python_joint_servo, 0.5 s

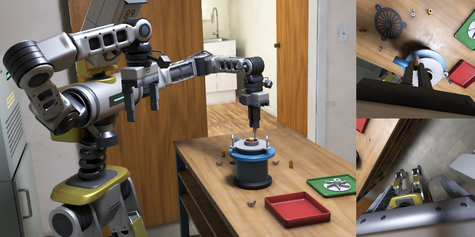R joints 144 48 -104 119 -47 97 -111, 295 -171 1224, 0 0 -100, 0 -100 0, 110. L joints 105 67 -99 100 -83 93 88, 433 347 1055, 0 -1 -100, 82 -57 1, 12. Torso joints 462. Base. Camera 894 -1154 1497, -44 86 -25, 90 44 -6
right.servo_j([2.509, 0.840, -1.821, 2.078, -0.813, 1.690, -1.937])
right.gripper.move(0.110)
left.servo_j([1.827, 1.168, -1.736, 1.751, -1.456, 1.618, 1.539])
left.gripper.move(0.012)
torso.move(0.462)
base.move(0.000, 0.000, 0.000)

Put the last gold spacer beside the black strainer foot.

left.servo_j([1.779, 1.213, -1.727, 1.560, -1.494, 1.607, 1.305])
left.gripper.move(0.000)
